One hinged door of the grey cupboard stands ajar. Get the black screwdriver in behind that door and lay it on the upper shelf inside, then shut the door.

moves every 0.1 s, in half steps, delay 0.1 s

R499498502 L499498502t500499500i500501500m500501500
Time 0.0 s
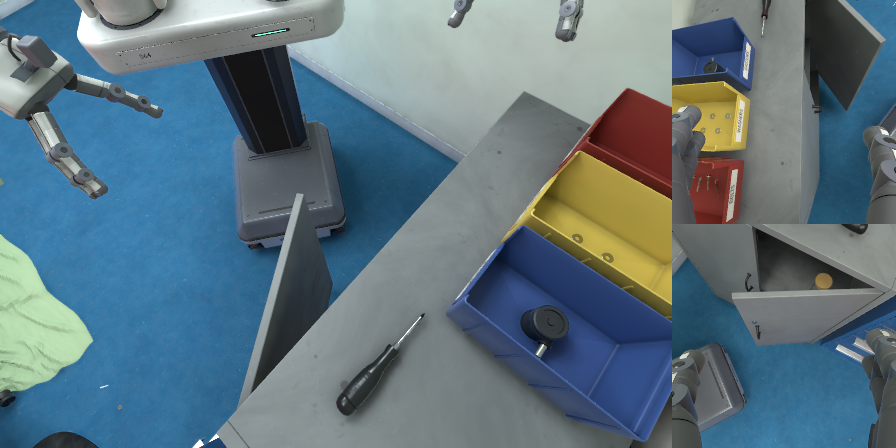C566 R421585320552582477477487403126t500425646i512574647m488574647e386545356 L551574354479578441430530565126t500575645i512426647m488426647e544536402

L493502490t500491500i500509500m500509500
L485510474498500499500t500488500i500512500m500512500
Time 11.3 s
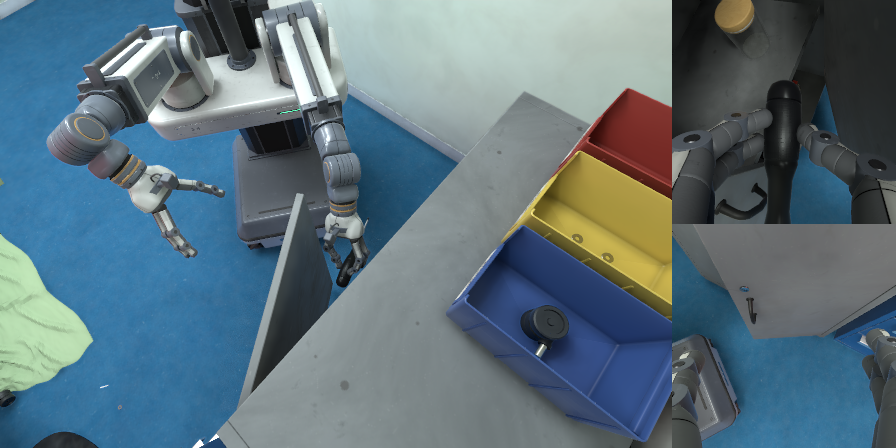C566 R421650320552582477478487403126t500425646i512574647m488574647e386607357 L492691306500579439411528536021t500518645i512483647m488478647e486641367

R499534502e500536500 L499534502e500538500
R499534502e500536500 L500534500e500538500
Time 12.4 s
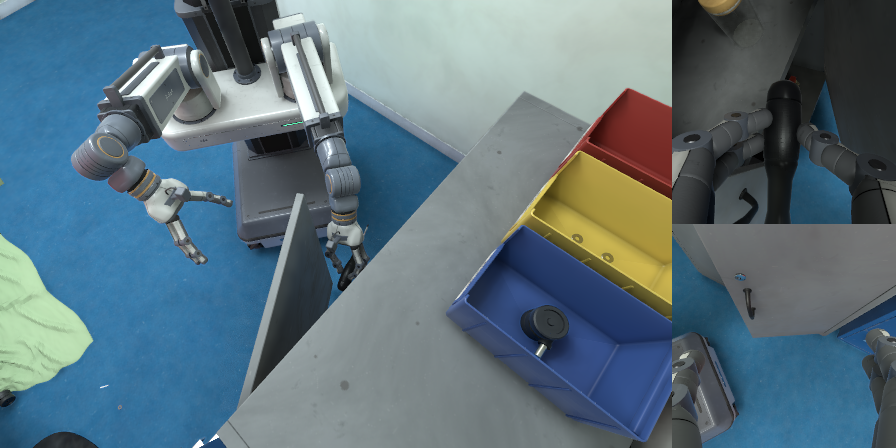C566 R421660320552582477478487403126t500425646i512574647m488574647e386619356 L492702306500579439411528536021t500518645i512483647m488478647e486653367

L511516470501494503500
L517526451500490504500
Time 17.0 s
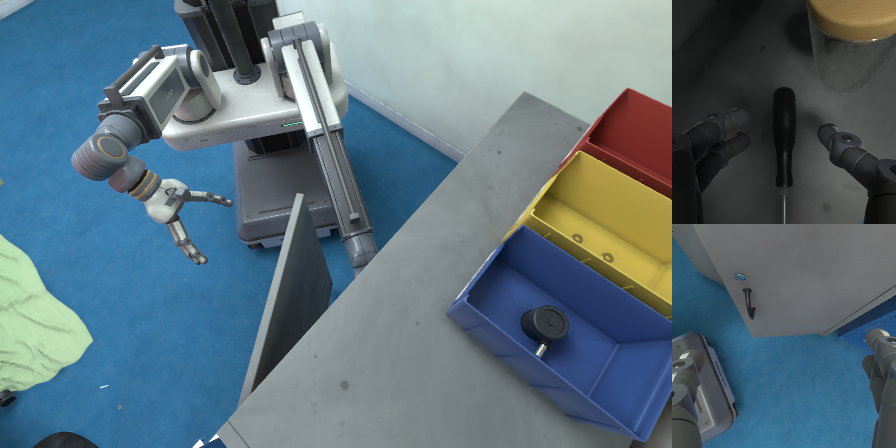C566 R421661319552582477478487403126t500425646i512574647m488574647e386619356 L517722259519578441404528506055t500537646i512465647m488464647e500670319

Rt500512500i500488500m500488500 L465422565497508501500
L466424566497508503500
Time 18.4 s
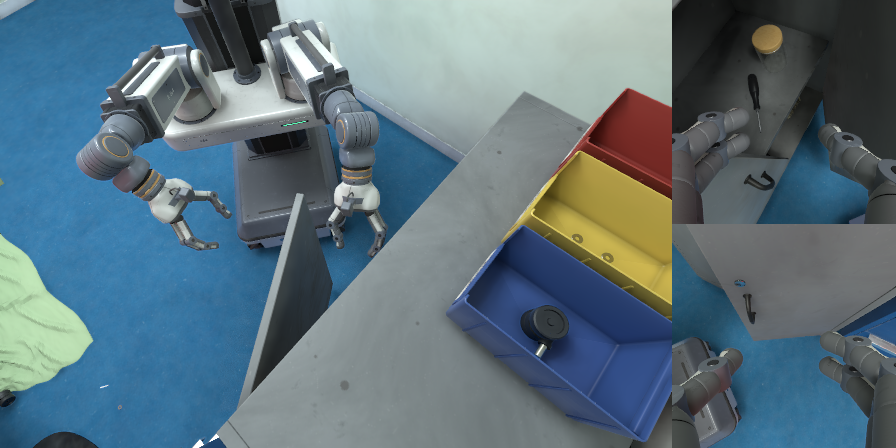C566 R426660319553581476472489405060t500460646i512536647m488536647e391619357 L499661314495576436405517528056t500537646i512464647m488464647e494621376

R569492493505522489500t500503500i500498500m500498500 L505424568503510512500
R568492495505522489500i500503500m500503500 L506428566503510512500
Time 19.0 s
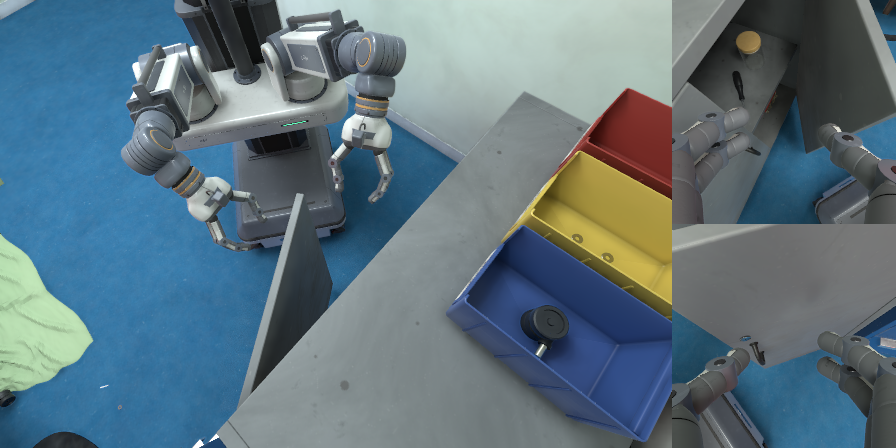C566 R445658317554578468452497412055t500463645i512535647m488535647e404620358 L500641333481577439407505536056t500537646i512464647m488464647e501607388

R529494498500510496500 L501470527502504505500
R521496498501508498500 L502478521500502504500
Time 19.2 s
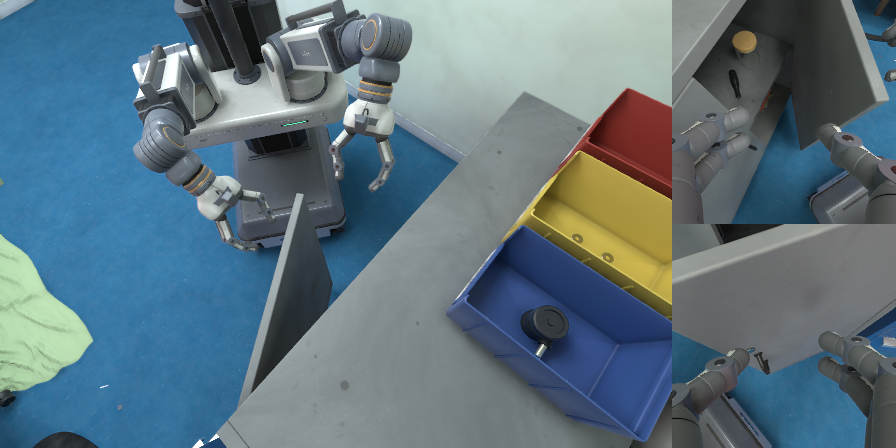C566 R449658317554577466447499415056t500463645i512536647m488536647e407620359 L500637337478577440407502537056t500537646i512464647m488464647e502604391

R511496500501504498500 L500488511
hold
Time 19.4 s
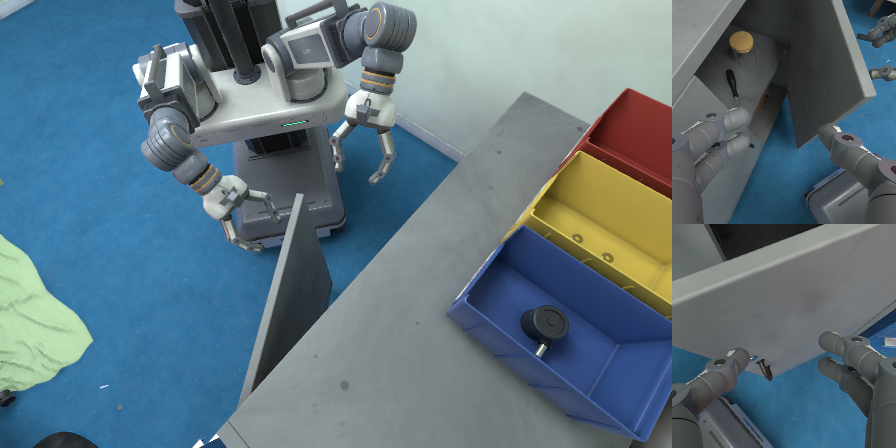C566 R452657316553577464445500417056t500463645i512536647m488536647e410620359 L500635339476576440407501538056t500537646i512464647m488464647e503602392

hold
hold
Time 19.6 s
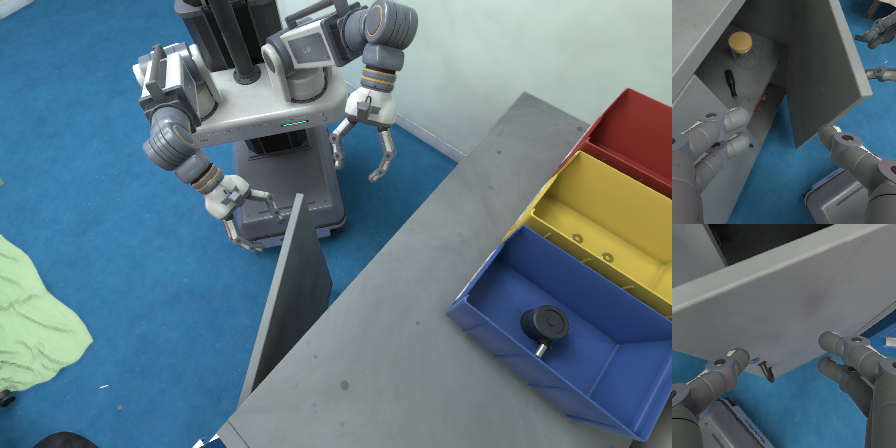C566 R452657316553577464445500417056t500463645i512536647m488536647e410620359 L500635339476576440407500538056t500537646i512464647m488464647e503602393

hold
hold
R497496501
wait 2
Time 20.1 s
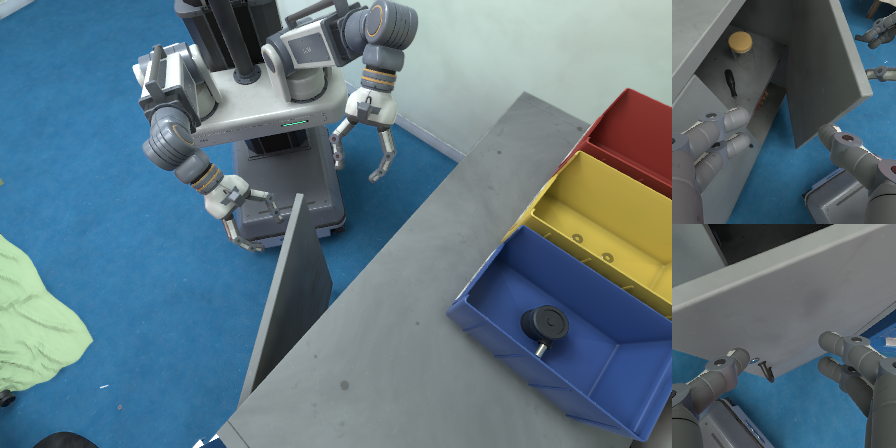C566 R452657316553577464445500417056t500463645i512536647m488536647e410619359 L500635339476576440407500538056t500537646i512464647m488464647e504602392

hold
R513500499
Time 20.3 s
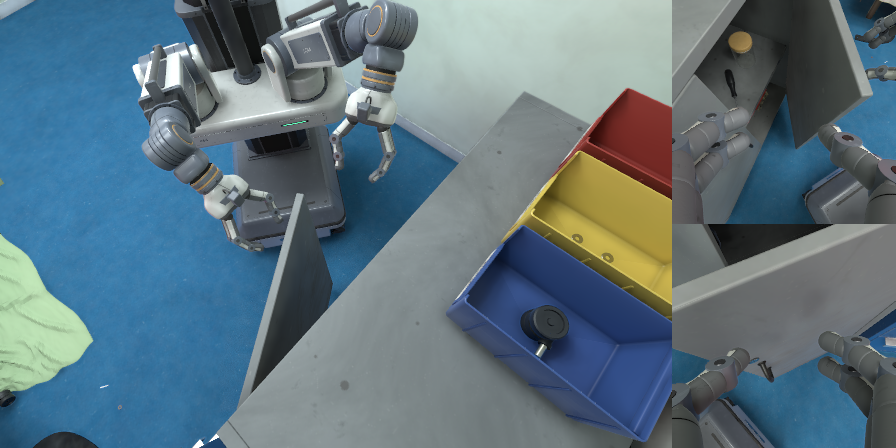C566 R452657316553577464445500417056t500463645i512536647m488536647e410619359 L500635339476576440407500538056t500537646i512464647m488464647e504602392

R528500495
R531500494
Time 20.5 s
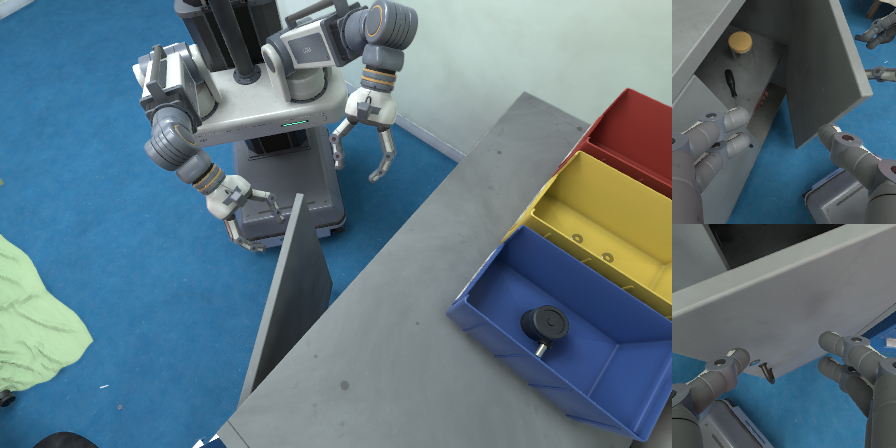C566 R454657316553577464445500417056t500463645i512536647m488536647e411619359 L500635339476576440407500538056t500537646i512464647m488464647e504602392

R531500494
R533498495500502500500
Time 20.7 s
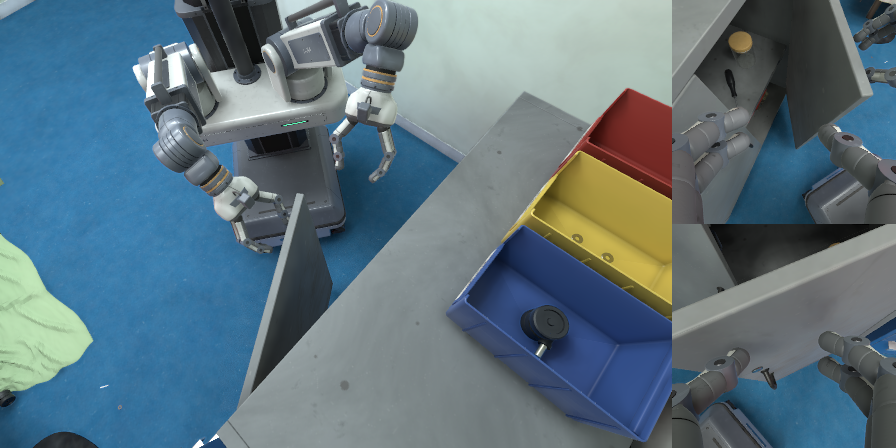C566 R458658315553577464445500417056t500463645i512536647m488536647e414619358 L500635339476576440407500538056t500537646i512464647m488464647e503602392

R537498495
R547498492500504500500
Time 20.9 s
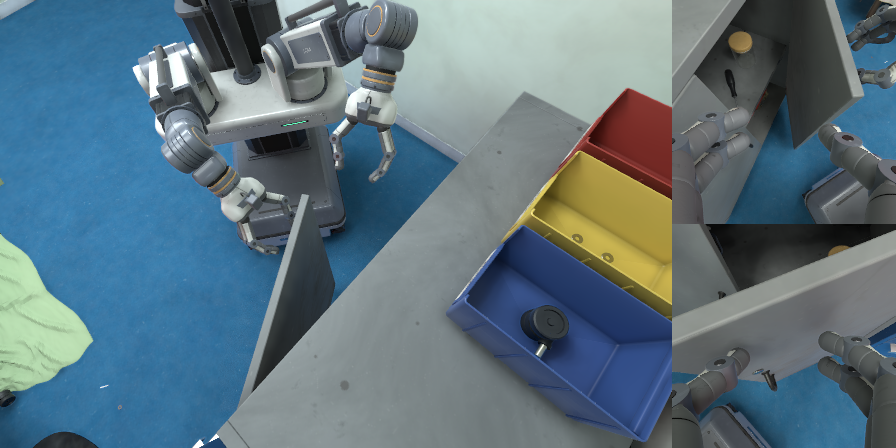C566 R461658315553577464444500417056t500463645i512536647m488536647e417619357 L500635339476576440407500538056t500537646i512464647m488464647e503602392

R558498488500506500500
R565498483498506499500
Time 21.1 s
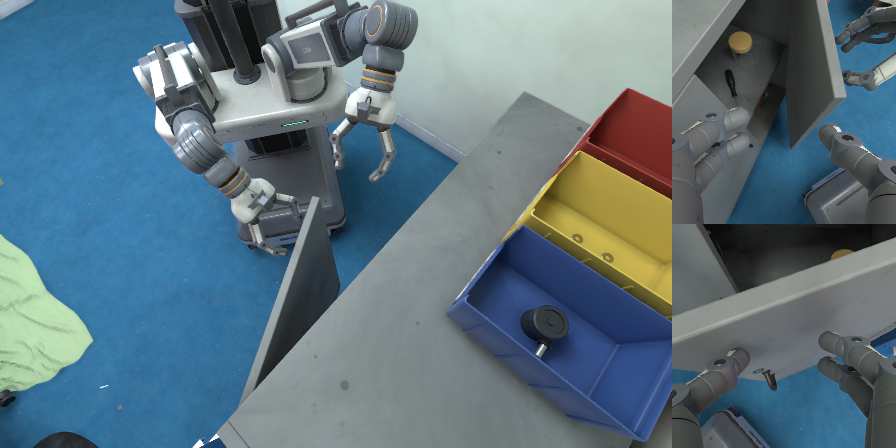C566 R467658314552577463443500418056t500463645i512536647m488536647e421619356 L500635339476576440407500538056t500537646i512464647m488464647e503602392

R569498478498506499500
R567498477500506500500
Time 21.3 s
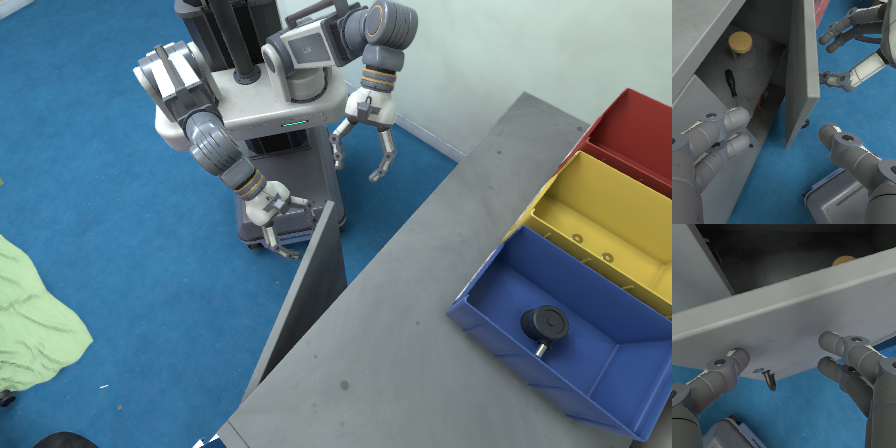C566 R474658311552577462441500419056t500463645i512536647m488536647e428619355 L500635339476576440407500538056t500537646i512464647m488464647e503602392

R563498475500506500500
R555498474499506497500
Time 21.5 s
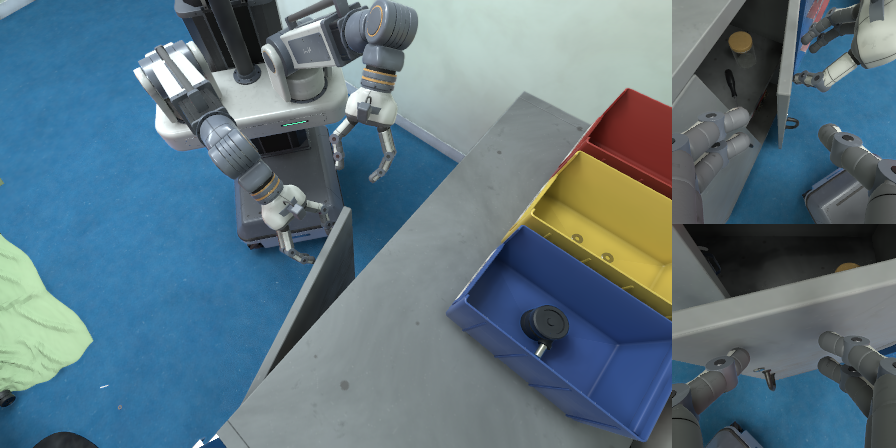C566 R482658309550577461439500421056t500463645i512536647m488536647e435618352 L500635339476576440407500538056t500537646i512464647m488464647e503602392

R550498476499506497500
R545496478500506500500
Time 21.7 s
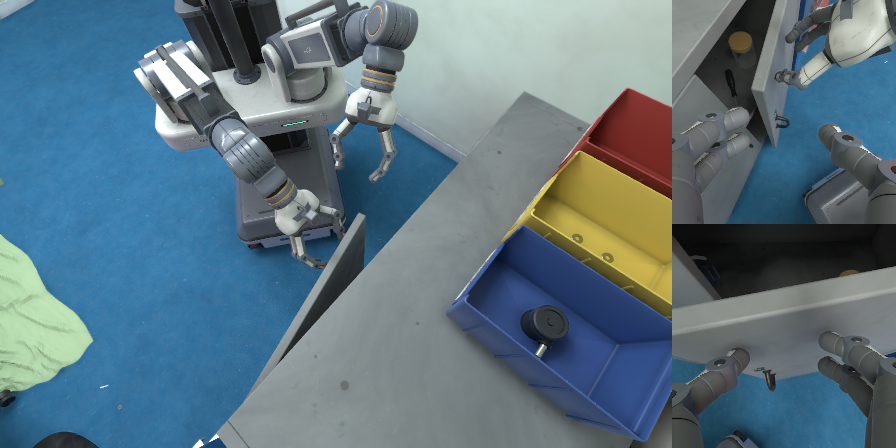C566 R488658306550576460437500422056t500463645i512536647m488536647e441618349 L500635339476576440407500538056t500537646i512464647m488464647e503602392

R540498478500504500500
R534498478500504500500
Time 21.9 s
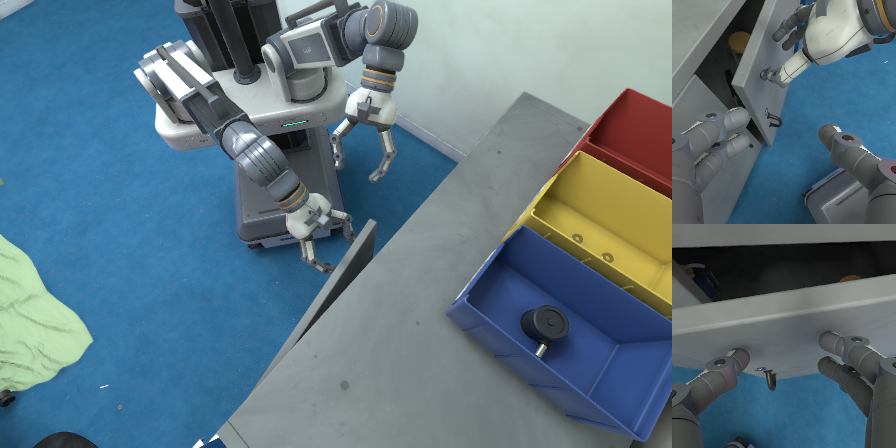C566 R493658303549577459436500424056t500463645i512536647m488536647e446618347 L500635339476576440407500538056t500537646i512464647m488464647e503602392

R530498481500504500500
R525496483498504499500
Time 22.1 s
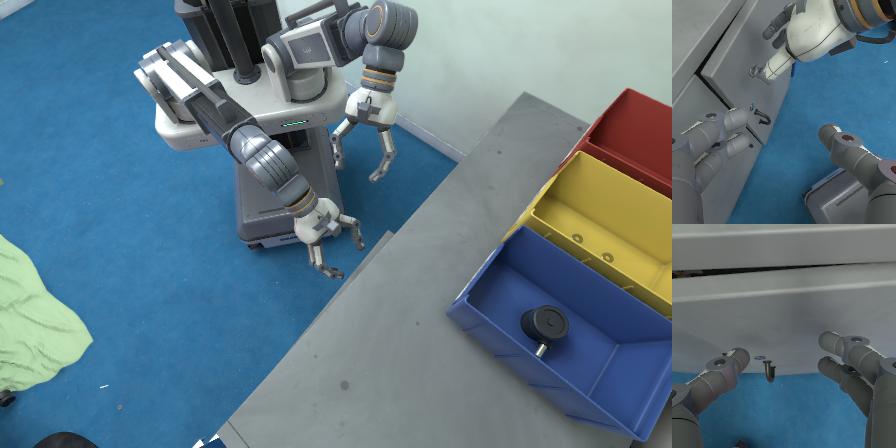C566 R497658301548577458434500424056t500463645i512536647m488536647e450618345 L500635339476576440407500538056t500537646i512464647m488464647e503602392

R520496485
R516498489500502500500
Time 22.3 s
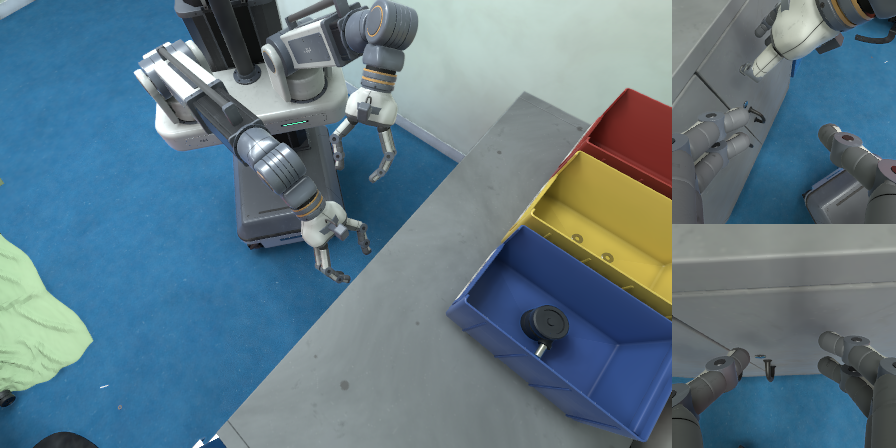C566 R499658299548577457433500425056t500463645i512536647m488536647e453618343 L500635339476576440407500538056t500537646i512464647m488464647e503602392

R512498492500502500500
hold
